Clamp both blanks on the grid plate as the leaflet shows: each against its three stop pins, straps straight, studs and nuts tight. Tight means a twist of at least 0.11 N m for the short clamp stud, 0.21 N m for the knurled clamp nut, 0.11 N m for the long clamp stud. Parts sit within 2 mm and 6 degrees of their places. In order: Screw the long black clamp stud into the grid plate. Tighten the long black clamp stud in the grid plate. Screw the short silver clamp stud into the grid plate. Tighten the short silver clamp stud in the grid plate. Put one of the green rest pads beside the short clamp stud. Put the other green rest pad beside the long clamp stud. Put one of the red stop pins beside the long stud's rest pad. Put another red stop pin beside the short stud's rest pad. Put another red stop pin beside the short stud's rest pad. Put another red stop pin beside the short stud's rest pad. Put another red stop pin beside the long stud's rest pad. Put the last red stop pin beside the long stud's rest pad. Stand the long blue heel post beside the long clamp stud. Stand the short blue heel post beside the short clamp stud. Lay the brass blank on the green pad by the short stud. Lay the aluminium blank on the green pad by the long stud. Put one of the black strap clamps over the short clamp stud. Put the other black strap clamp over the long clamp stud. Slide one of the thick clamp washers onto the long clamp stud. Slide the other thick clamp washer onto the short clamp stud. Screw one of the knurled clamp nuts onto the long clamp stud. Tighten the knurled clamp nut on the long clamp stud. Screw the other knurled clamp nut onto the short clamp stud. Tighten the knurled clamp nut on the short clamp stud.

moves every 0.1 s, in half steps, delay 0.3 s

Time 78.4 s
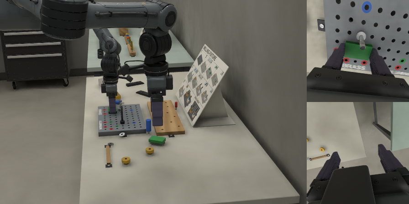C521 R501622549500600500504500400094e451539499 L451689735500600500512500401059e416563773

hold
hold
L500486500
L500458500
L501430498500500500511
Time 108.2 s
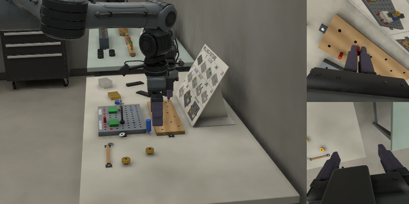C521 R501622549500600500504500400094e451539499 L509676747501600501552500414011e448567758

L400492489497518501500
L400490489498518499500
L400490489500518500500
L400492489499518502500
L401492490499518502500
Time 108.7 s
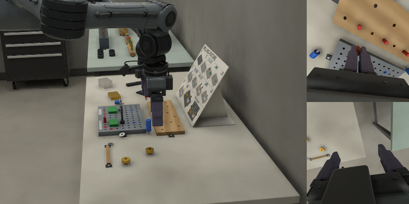C521 R501622549500600500504500400094e451539499 L481674744501600500536500407011e429559772

L400490492500518500500
L398492491500518500500
L406502491500516500500
L423522493500514500500
L447540494498510499500
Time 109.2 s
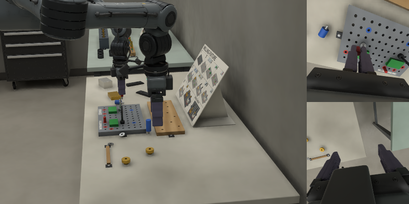C521 R501622549500600500504500400094e451539499 L456671742500600500521500402011e414548778

L472546496
L488540500500502500500
L498526499
L501514498
L501506503
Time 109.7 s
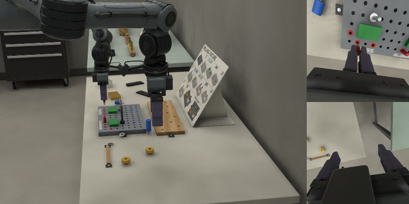C521 R501622549500600500504500400094e451539499 L440681740500600500512500401011e411550778

hold
L500500500
hold
hold
L500506500
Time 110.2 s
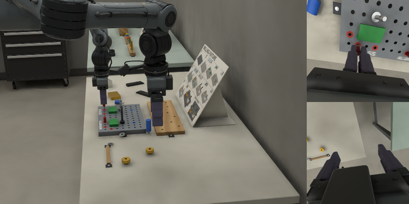C521 R501622549500600500504500400094e451539499 L440683740500600500512500401011e412552777

L500510500
L500510500
L500510500
L500510500
L500510500
L500510500
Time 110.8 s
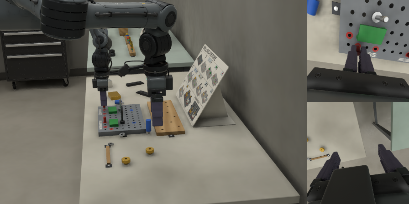C521 R501622549500600500504500400094e451539499 L441685740500600500512500401011e412554777

L500510500
L500510500
L500508500
L500500500
hold
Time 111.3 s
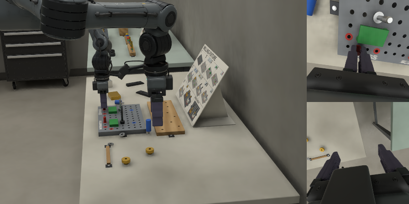C521 R501622549500600500504500400094e451539499 L441687741500600500512500401011e413556776

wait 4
L500500500500500500514
L500500500500500500511
hold
hold
hold
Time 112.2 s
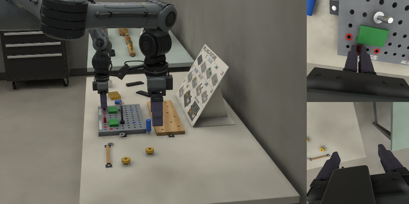C521 R501622549500600500504500400094e451539499 L441687741500600500512500401010e413556776

hold
L500496500
L503472502500498500500
L512452508500490500509
L540464531500470500500
L566486548500450500500
